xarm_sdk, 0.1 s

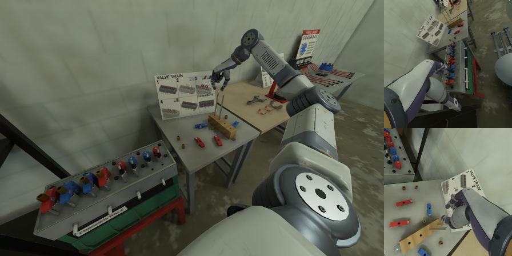R 509 -558 289, 0 1 -100, 87 49 1, 10, tips 15 29 124, 15 65 125, 6 43 74, -10 40 66, -21 39 59. L 409 285 320, 1 0 -100, -34 94 0, 96, tips 15 12 123, 21 -106 124, 4 -106 125, -13 -107 122, -28 -104 102. Base. Head -40 40. Camera 115 -55 550, 59 -49 -65, -64 -77 0
right.set_servo_cartesian([509.1, -557.6, 289.0, 179.6, -0.4, 119.6])
right.set_gripper_position(91)
right.move_thumb(14.8, 28.9, 124.3)
right.move_index(15.4, 65.1, 125.2)
right.move_middle(6.4, 43.3, 74.0)
right.move_ring(-9.7, 40.4, 65.8)
right.move_little(-21.4, 39.3, 59.1)
left.set_servo_cartesian([409.3, 284.5, 320.2, -179.7, 0.3, -159.9])
left.set_gripper_position(850)
left.move_thumb(15.0, 12.0, 123.1)
left.move_index(21.1, -105.7, 124.2)
left.move_middle(4.0, -106.2, 125.3)
left.move_ring(-12.5, -106.9, 121.5)
left.move_little(-28.1, -104.4, 102.2)
base.move(0.0, 0.0, 0.0)
head.move(-39.8, 40.2)

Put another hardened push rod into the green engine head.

right.set_servo_cartesian([511.1, -598.9, 279.6, 180.0, 0.0, 115.1])
right.set_gripper_position(94)
right.move_thumb(14.9, 29.1, 124.3)
right.move_index(15.0, 64.7, 125.0)
right.move_middle(6.3, 43.4, 73.9)
right.move_ring(-9.7, 40.4, 65.9)
right.move_little(-20.7, 39.2, 58.7)
left.set_servo_cartesian([409.4, 284.7, 320.1, -179.7, 0.3, -159.9])
base.move(0.0, -0.2, 0.0)
